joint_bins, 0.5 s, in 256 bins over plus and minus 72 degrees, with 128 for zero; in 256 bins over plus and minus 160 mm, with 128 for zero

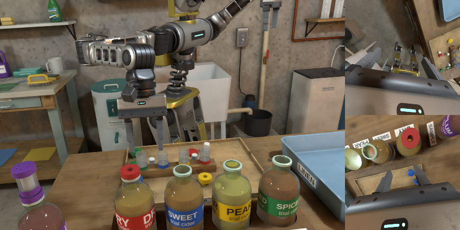R joints 78 98 -76 84 -97 82 38, 333 -642 222, 14 -17 -97, -78 -62 0, 57. L joints 136 33 -104 97 -51 98 -118, 382 128 427, 0 0 -100, 0 -100 0, 110. Torso joints 470. Base. Camera 717 -1050 529, -55 74 -38, 82 57 -5

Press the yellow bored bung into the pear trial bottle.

120 131 117 167 119 107 143 133 128 128 128 128 128 128 128 255 128 128 128 128
